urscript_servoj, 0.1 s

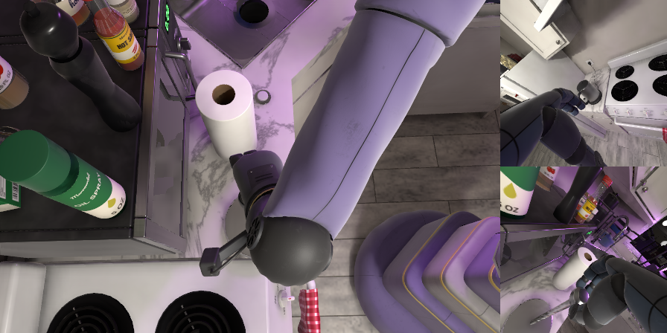R joints -33 127 12 97 -85 91 -37, 383 -554 289, -1 -1 -100, -52 -85 1, 24, tips 18 18 105, 26 58 106, 7 58 106. L joints 123 4 -82 85 84 -97 80, 436 -49 511, 0 0 -100, -100 0 0, 83, tips 17 11 104, 26 -92 107, 7 -92 107. Torso joints 518. Camera 459 -449 800, -18 -25 -95, -69 72 -5
servoj([-0.5710, 2.2187, 0.2010, 1.6995, -1.4789, 1.5816, -0.6540]) # right
rq_move(182) # right
set_thumb([0.018, 0.018, 0.105]) # right
set_index([0.026, 0.058, 0.106]) # right
set_middle([0.007, 0.058, 0.106]) # right
servoj([2.1462, 0.0655, -1.4258, 1.4757, 1.4665, -1.7008, 1.3987]) # left
rq_move(0) # left
set_thumb([0.017, 0.011, 0.104]) # left
set_index([0.026, -0.092, 0.107]) # left
set_middle([0.007, -0.092, 0.107]) # left
set_torso([0.518])

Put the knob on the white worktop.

servoj([-0.3803, 2.1016, 0.1022, 1.8993, -1.7566, 1.4629, -0.9521]) # right
rq_move(228) # right
set_thumb([0.017, 0.033, 0.102]) # right
set_index([0.026, 0.048, 0.103]) # right
set_middle([0.007, 0.053, 0.105]) # right
servoj([2.1434, 0.0660, -1.4280, 1.4795, 1.4643, -1.6987, 1.4017]) # left
set_torso([0.519])
